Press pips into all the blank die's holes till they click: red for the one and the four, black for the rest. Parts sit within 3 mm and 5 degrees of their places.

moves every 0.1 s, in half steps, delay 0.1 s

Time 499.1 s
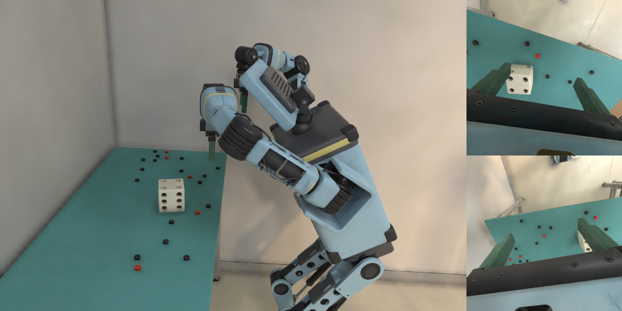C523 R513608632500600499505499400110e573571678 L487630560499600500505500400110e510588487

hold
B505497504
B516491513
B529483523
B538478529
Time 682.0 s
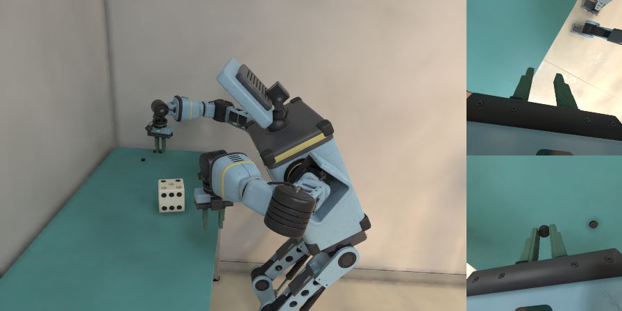C523 R420676661500600500402500521018e490628691 L493664492499600500596501526036e538609429

R532480400e487486487
R533480398
R533482398
R531486397
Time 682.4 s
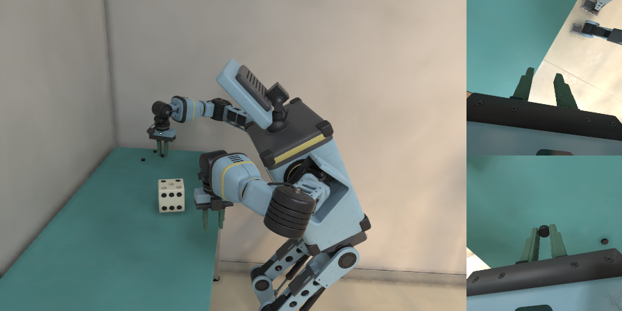C523 R427672638500600500402500522018e486626686 L493664492499600500596501526036e538609429

R530490399500500500500
R531492397
R533492398
R533494398e466484447
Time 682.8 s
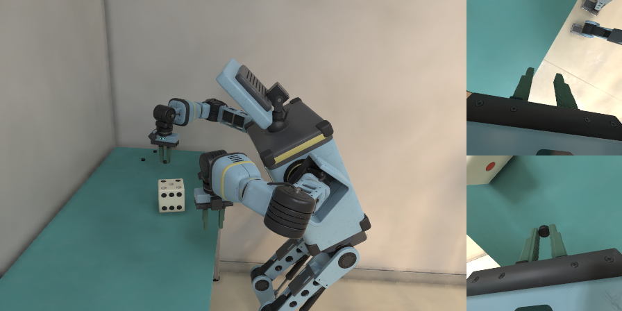C523 R434670615500600500402500522018e478624677 L493664492499600500596501526036e538609429

R531496397
R531498397
R533504398
R528502402
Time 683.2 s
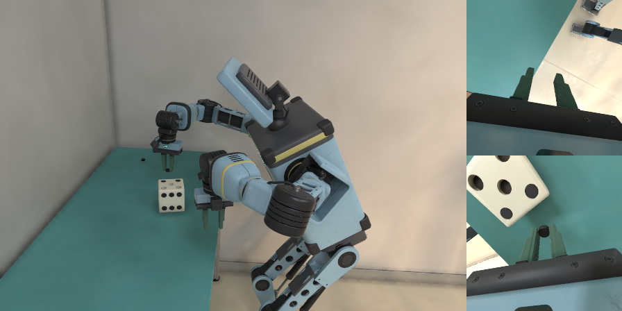C523 R441669592500600500402500522018e471622662 L493664492500600500596500526036e538608429

R526506412
R520506436
R513504460
R505502480
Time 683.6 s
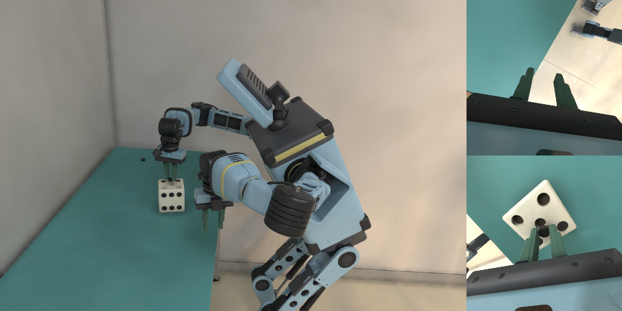C523 R445671577500600500402500522018e467622650 L493664492499600500596501526036e538608429

hold
hold
R499504502
R501508503499498497500
R501512503499492497500
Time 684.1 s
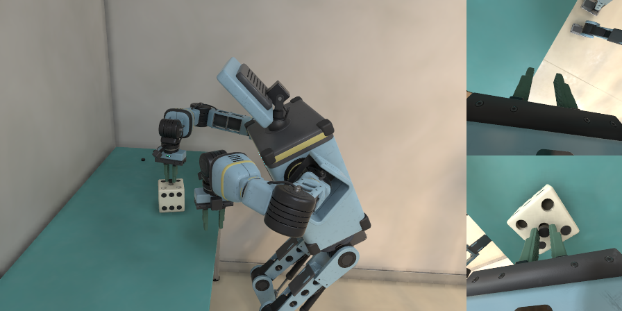C523 R445671576500600500402500521018e466623650 L493664492499600500596501526036e538608429

R500514500500484500500
R500512500502474501500
R500506500500470500500
R500502500500480500500e500496500
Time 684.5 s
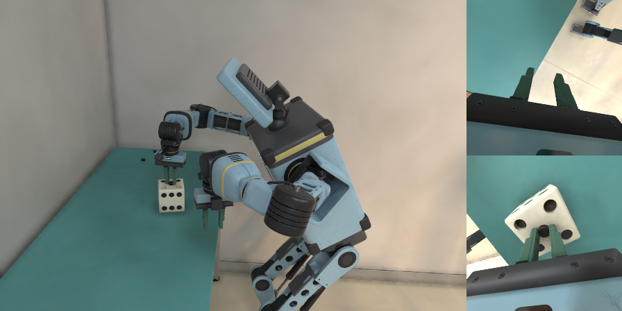C523 R445674577501600500400501506018e466624650 L493664492499600500596501526036e538608429

hold
hold
hold
R500500500500500500510
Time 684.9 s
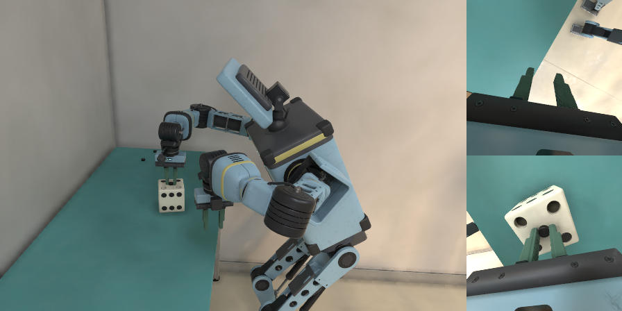C523 R445674577501600500400501500018e466624650 L493664492499600500596501526036e538609429

R500500500500500500506
hold
hold
hold
R500494500
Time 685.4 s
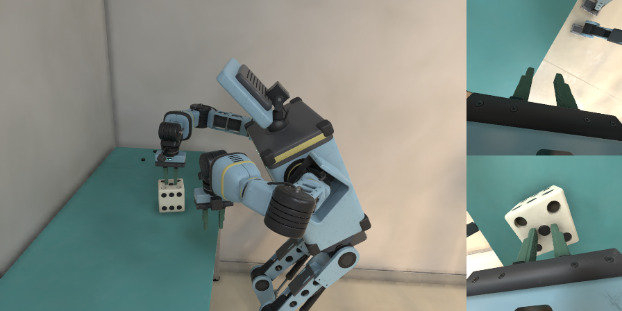C523 R445674577501600500400501500024e466624650 L493664492499600500596501526036e538609429

R500488500500500500484
hold
R500502500
R500514500
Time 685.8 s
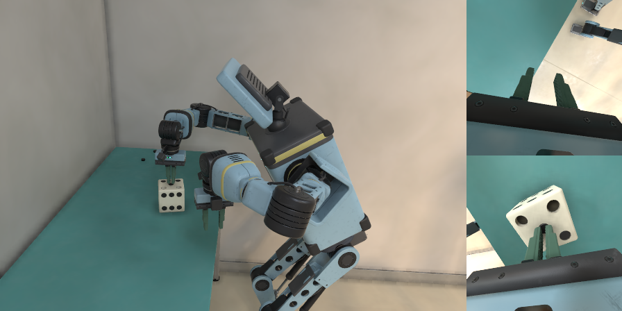C523 R445673577501600500400501500007e466623650 L493664492499600500596501526036e538609429

R500524500
R498524499
R498528499
R500518500
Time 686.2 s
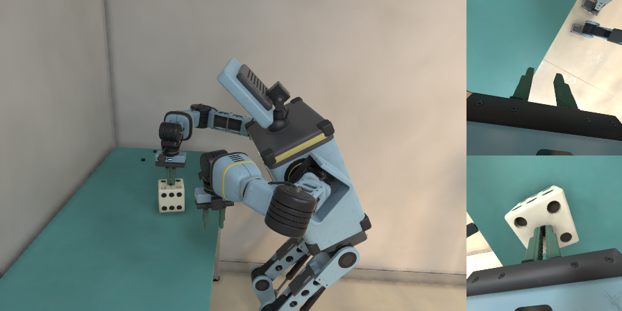C523 R445674577500600500400500500007e466624650 L493664492499600500596501526036e538609429

R500502500
R500474500
R500446500499500502529
R502448501
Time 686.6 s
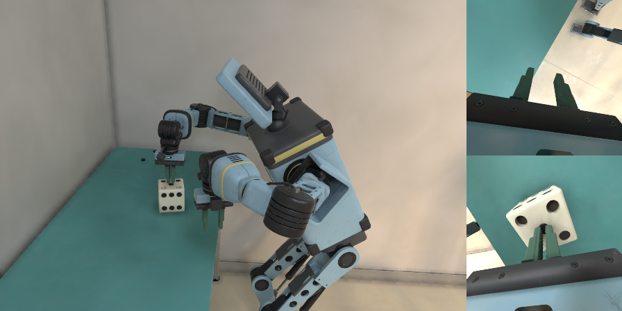C523 R445668576501600500400501501017e466621650 L493664492500600500596500526036e538609429

R500468500
R498486499
hold
hold
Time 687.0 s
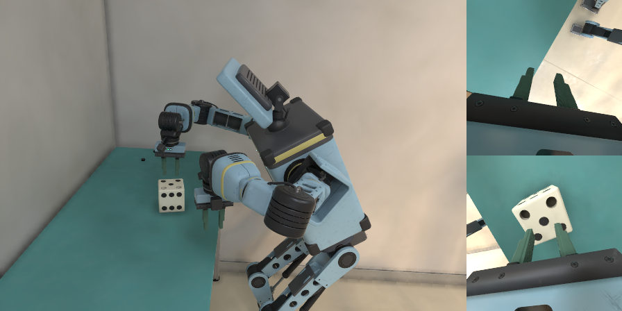C523 R445664576500600500400500500036e467619650 L493664492499600500596501526036e538609429

hold
B504498504
R500500500 B514492513
B525486524
R492504503500500500500 B530484528
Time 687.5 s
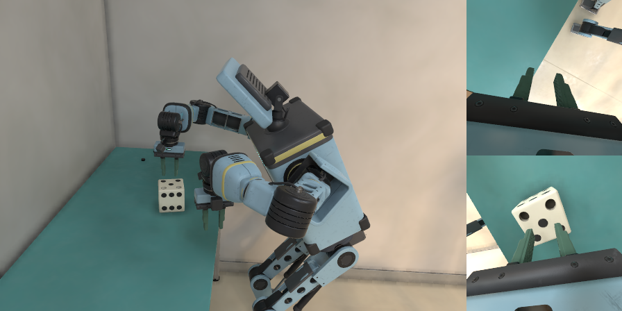C523 R442663574500600500400500498036e458619648 L492664491499600500596501529036e538609430

B525487523
B512494511
hold
hold
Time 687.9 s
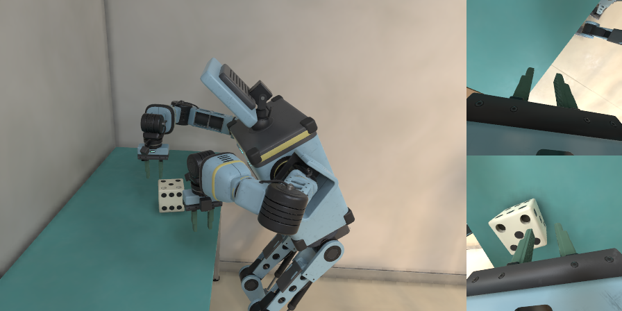C523 R430664570501600500400501492036e447619645 L485664490500600500594500534036e536609431

hold
hold
hold
hold
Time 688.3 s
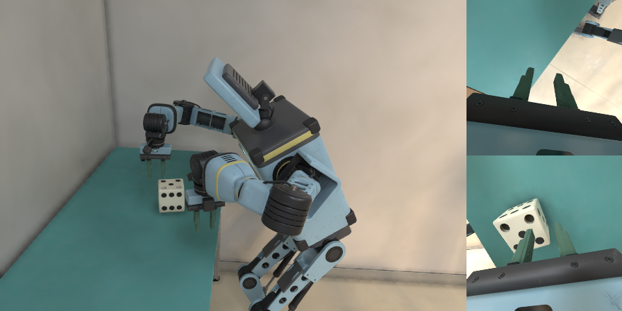C523 R432664570500600500400500492036e448619645 L486664490500600500594500534036e537609431

hold
R495498515
R488496534
R479496561
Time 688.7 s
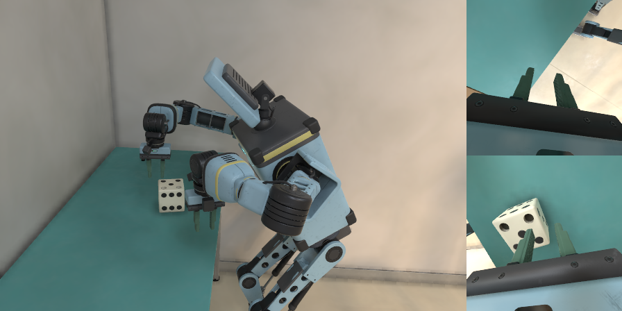C523 R431664572500600500400500492036e448619648 L486664490499600500594501534036e537609431

R472496584
R466496595
R466500595
R466504595
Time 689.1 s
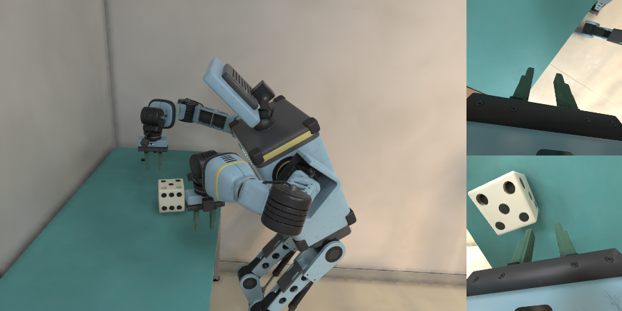C523 R425663591500600500400500492036e453621664 L486664490499600500594501534036e537609431

R466504595e533504568
R466506595
R467508593
R467512593
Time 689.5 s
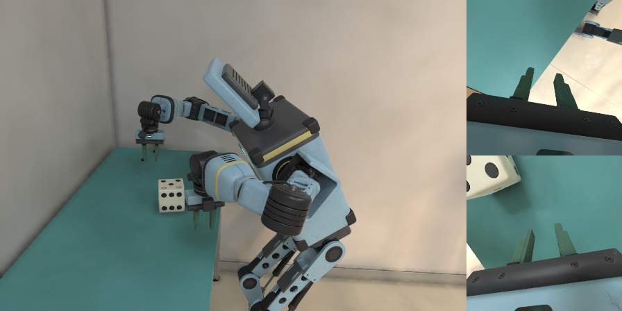C523 R418664612500600500400500492036e460623677 L486664490499600500594501534036e537609431

R466514595
R466516595
R467518593
R466520590
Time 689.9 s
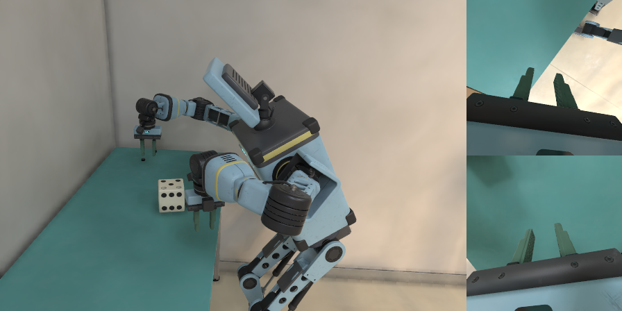C523 R410668634500600500400500492036e466626686 L486664490499600500594501534036e537609431

R466524590e522504524
R466526590e522500522
R468528591e518506518
R467532589
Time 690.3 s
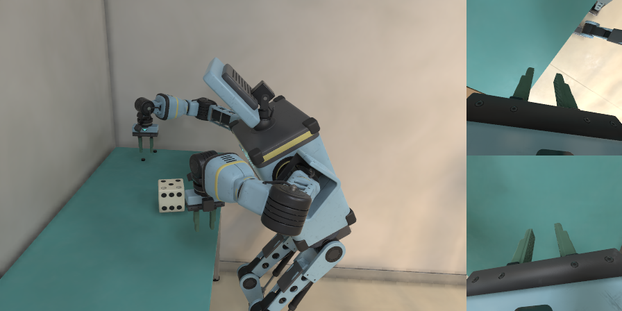C523 R403673654500600500400500492036e471628691 L486664490499600500594501534036e537609431

R467536589
R468540587
R470546583
R473550573
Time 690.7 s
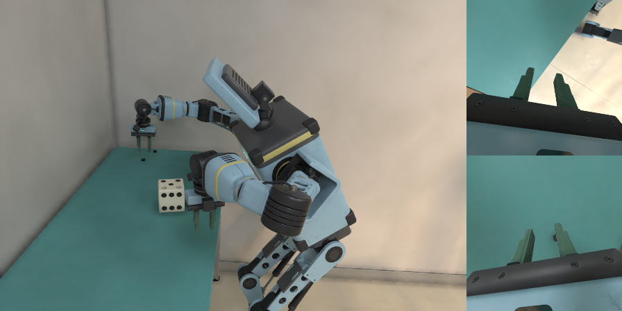C523 R396681674500600500400500492036e471631691 L486664490499600500594501534036e537609431

R477550560
R482540540
R489526522
R496512509
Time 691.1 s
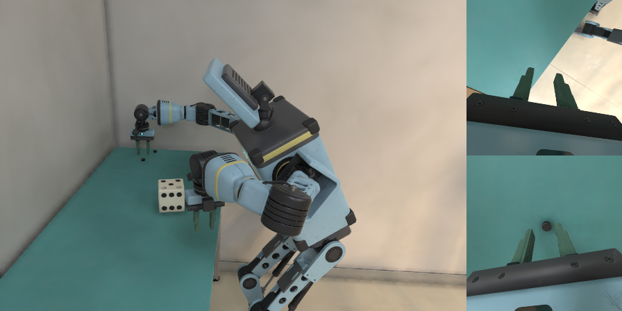C523 R392691686500600500400500492036e469634689 L486664490499600500594501534036e537609431

hold
hold
R501516498
R501530498
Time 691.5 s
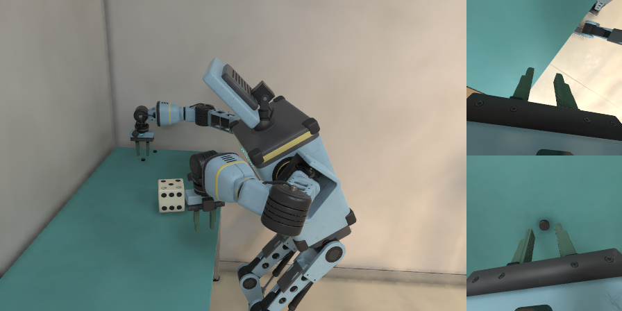C523 R392692687500600501400500492036e469634689 L486664490499600500594501534036e537609431

R500530500
R498520499497500501500
hold
R500502500500500500500
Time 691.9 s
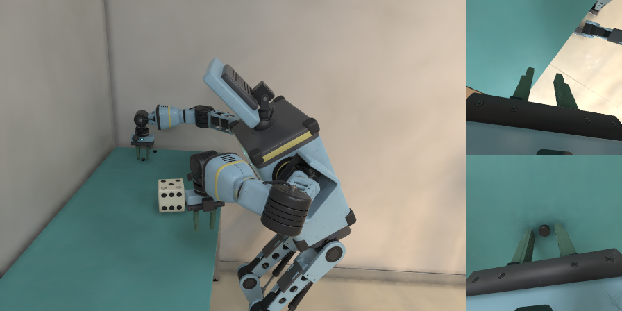C523 R392698686500600500400500492036e469636689 L486664490499600500594501534036e537609431

hold
R500500500500500500474
hold
hold
hold
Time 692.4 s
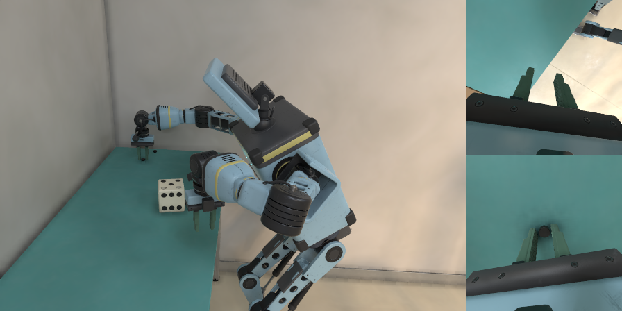C523 R392698686500600500400500492019e469636689 L486664490499600500594501534036e537609431

hold
hold
R500492500
R501476498
R510458480
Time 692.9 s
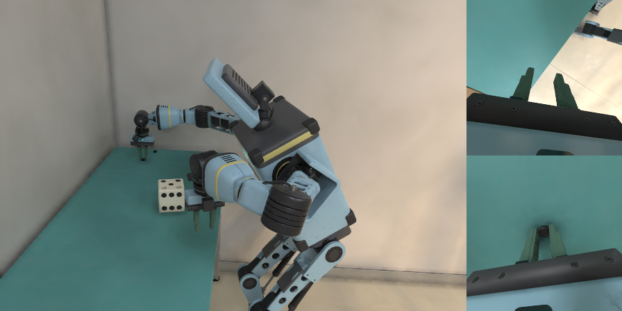C523 R392697686500600500400500492018e469635689 L486664490499600500594501534036e537609431

R523444449
R535442426
R538450414e516480512
R540458410e508484506
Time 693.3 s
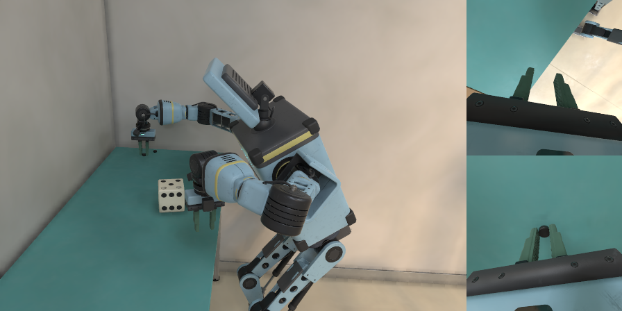C523 R397685674499600500400499492019e473631693 L486664490500600500594500534036e537609431

R541464409e498488499
R542472407501500498500e492490494
R542470402
R544476403
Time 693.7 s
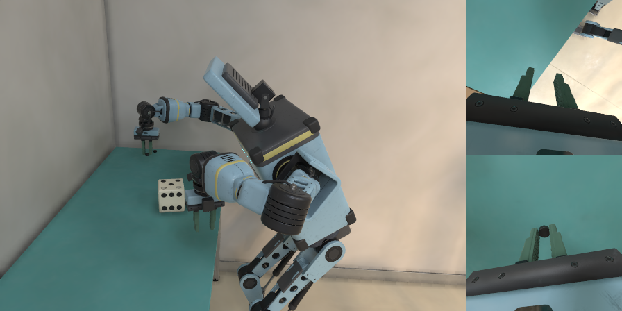C523 R406677653499600500400499492019e472629692 L486664490500600500594500534036e537609431

R541478404
R542482402
R542482402
R542484402e470484465
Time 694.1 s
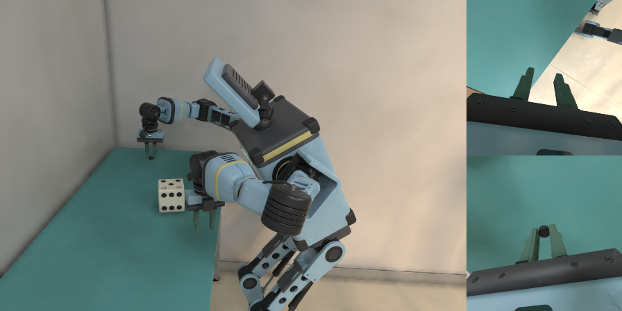C523 R415672632499600500400499492019e466628686 L486664490499600500594501534036e537609431

R542488402
R542490402
R542492402
R542492402
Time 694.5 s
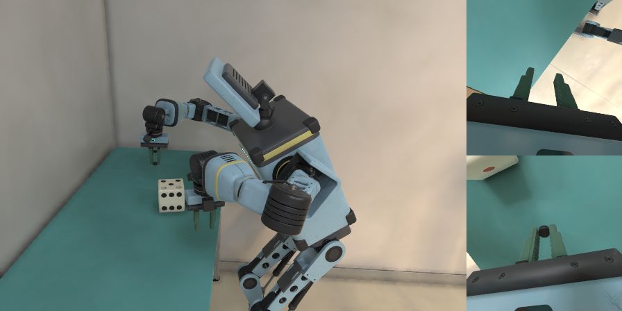C523 R424670610500600500400500492019e459625675 L486664490500600500594501534036e537609431

R542496402
R542498402e466488429
R542500402e469482422
R540502406
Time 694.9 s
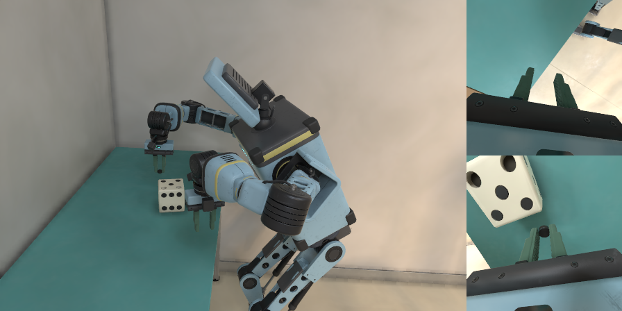C523 R433669588500600500400500492019e451623659 L486664490500600500594500534036e537609431

R536504413
R530508430
R519504453
R510502476
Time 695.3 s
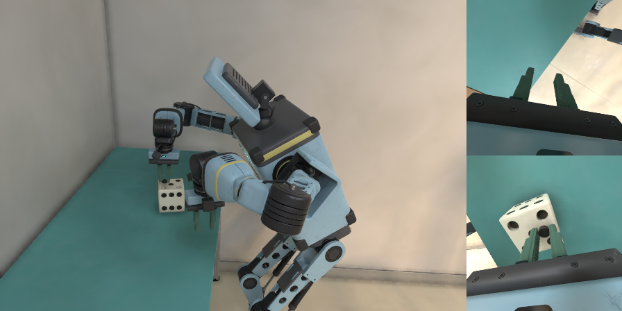C523 R441670570500600500400500492019e447622646 L486664490500600500594500534036e537608431

hold
hold
hold
R495504497499500497500
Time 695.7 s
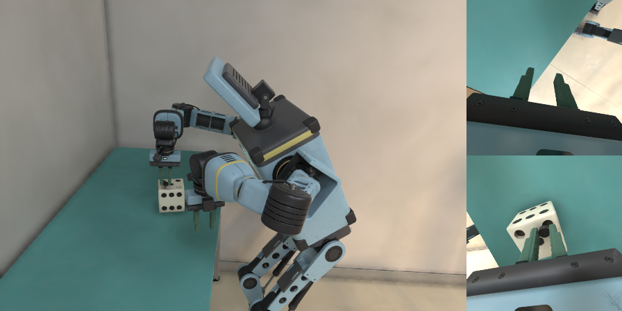C523 R441670568500600500400500492019e447622645 L486664490499600500594501534036e537608431

R487506494
R491506496499500497500
R496506498
R500510500500508500500
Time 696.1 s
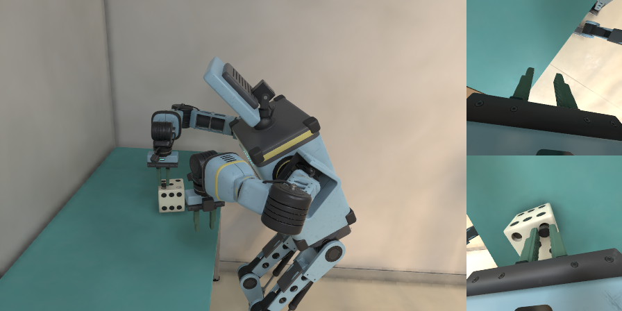C523 R440671567502600499400502492019e447623644 L486664490499600500594501534036e537608431

R500516500500518500500
R500512500500526500500
R500506500500530500500
R500504500500520500500
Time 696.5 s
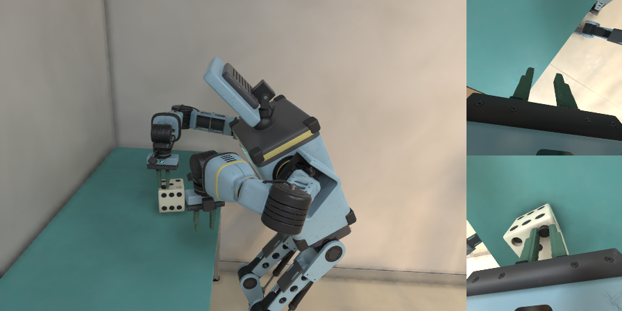C523 R440673567502600499400502508019e447624644 L486664490499600500594501534036e537608431

hold
hold
R500500500500500500510
R500500500500500500506
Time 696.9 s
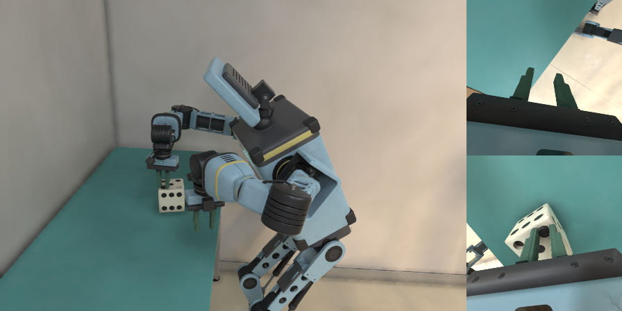C523 R440674567501600499401502513019e447624644 L486664490499600500594501534036e537608431

hold
hold
R500498500
R500494500
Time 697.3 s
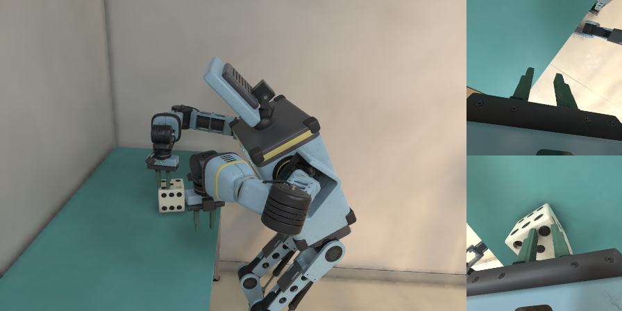C523 R440674567501600499401502513025e447624644 L486664490499600500594501534036e537608431

R500490500500500500484
hold
R501502498
R501514498
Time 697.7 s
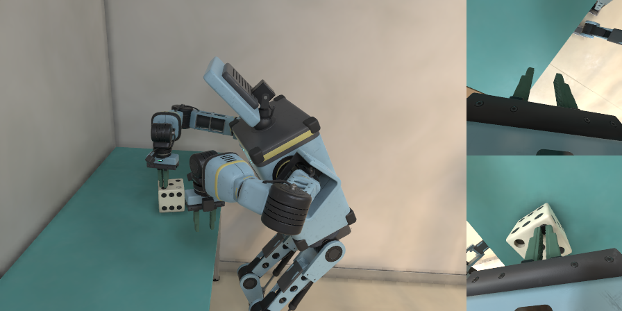C523 R440672567501600499401502513007e447624644 L486664490499600500594501534036e537608431

R500522500
R499524502
R499524502
R499512502
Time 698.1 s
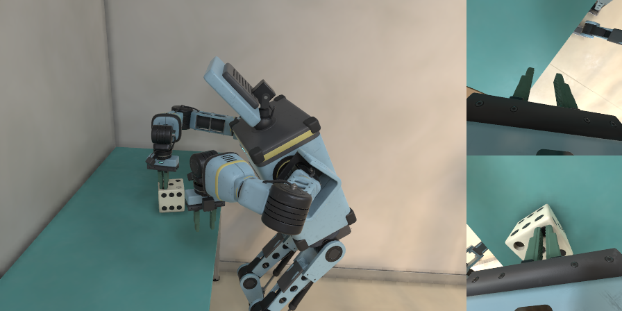C523 R440674567501600499401501513007e447625644 L487664490499600500594501534036e537608431

R498496508
R491482540
R481470575499500502529e517486573
R474474597e526486591
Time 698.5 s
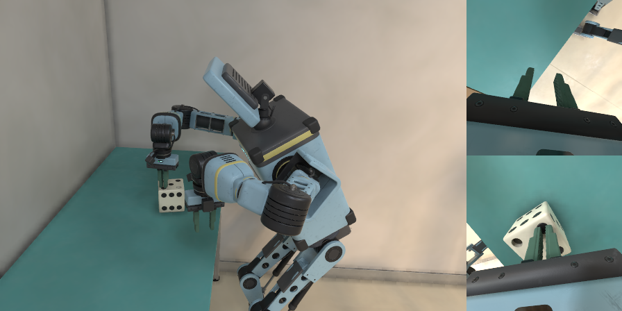C523 R438671573501600499401501513007e448623652 L486664489500600500594500534036e537609431

R473482605
R473488605
R473494605
R473496605
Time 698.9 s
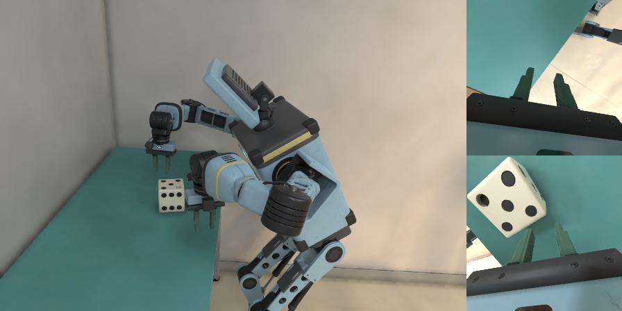C523 R432668596501600499401501513036e456624672 L486664490499600500594501534036e537609431

R473496605e546502570
R473500605
R470502606
R470506606
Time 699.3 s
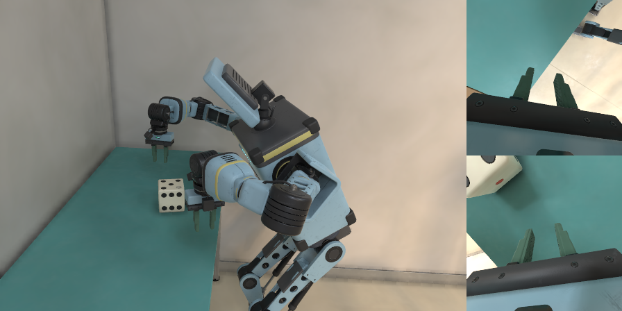C523 R426667620501600499401501513036e467625687 L486664490499600500594501534036e537609431

R471506604
R474510603
R473510605502500501500
R471512604
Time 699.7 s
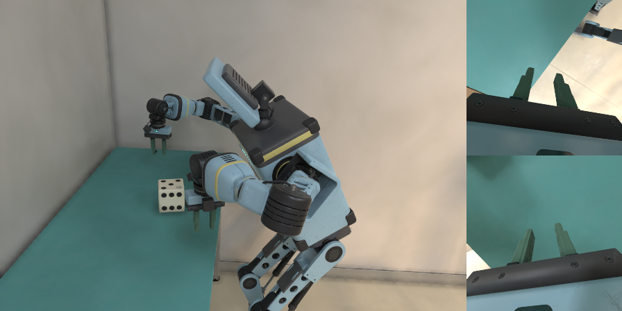C523 R420669643501600499401501513036e477628696 L486664490499600500594501534036e537609431

R471516604e532502525
R471518604e530500521
R472518602
R472522602
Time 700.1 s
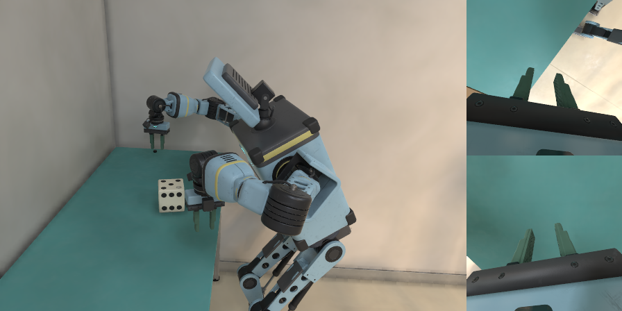C523 R414673667501600499401501513036e483629700 L486664490499600500594501534036e537609431

R472524602
R470528601
R471532599501500503500
R472536598
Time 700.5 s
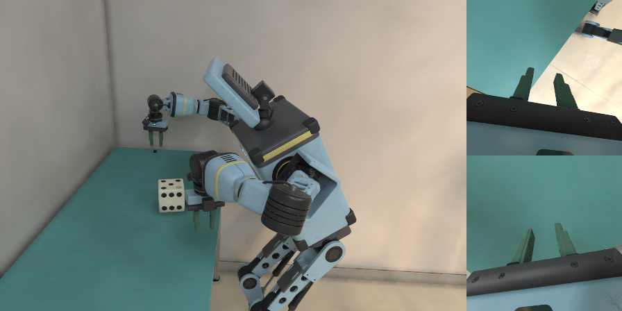C523 R408679690501600499401501513036e483631701 L486664490499600500594501534036e537609431

R473540596
R473544585
R477546573
R481536551
